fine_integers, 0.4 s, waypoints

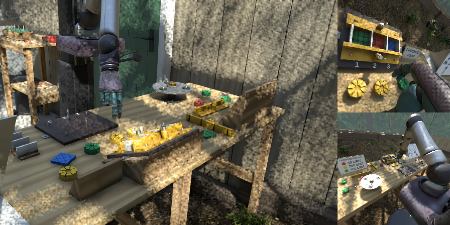R 644 -249 106, 0 1 -100, 86 -51 -1, 78, tips 15 0 125, 24 94 126, 7 94 126, -10 41 66, -22 39 59. Base. Camera 1491 -846 501, -65 67 -36, 70 72 7
64436,-24888,10618,-27184,-15544,-56,7821,1531,36,12458,2350,9353,12560,659,9361,12570,-1016,4059,6617,-2164,3947,5913,0,0,0

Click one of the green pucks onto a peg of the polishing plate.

69027,-36677,8470,-28491,-13241,-97,7817,1536,-24,12487,2373,9416,12530,663,9356,12575,-1025,4039,6554,-2086,3958,5861,3,-3,-3
